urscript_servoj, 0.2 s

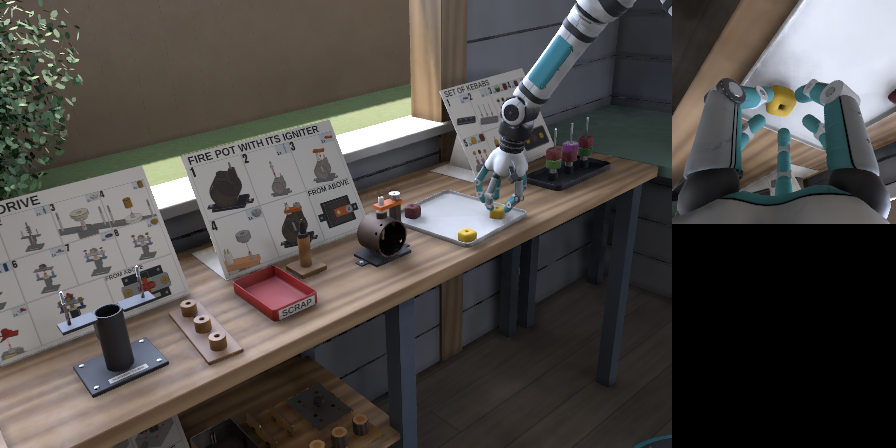R joints 11 44 101 1 23 11, 642 -111 49, 20 -3 -98, 90 -39 20, 51, tips 0 -34 146, 32 -10 147, 20 27 147, -20 27 147, -32 -10 147. Torso joints 731. Base. Camera 47 1325 665, 57 -72 -40, -80 -59 -7
servoj([0.1913, 0.7708, 1.7557, 0.0141, 0.4066, 0.1979])
rq_move(172)
set_thumb([0.000, -0.034, 0.146])
set_index([0.032, -0.010, 0.147])
set_middle([0.020, 0.027, 0.147])
set_ring([-0.020, 0.027, 0.147])
set_little([-0.032, -0.010, 0.147])
set_torso([0.731])
set_base([0.000, 0.000, 0.0000])

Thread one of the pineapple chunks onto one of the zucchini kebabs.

servoj([0.1922, 0.7953, 1.7504, 0.0147, 0.3872, 0.1962])
rq_move(173)
set_index([0.033, -0.010, 0.147])
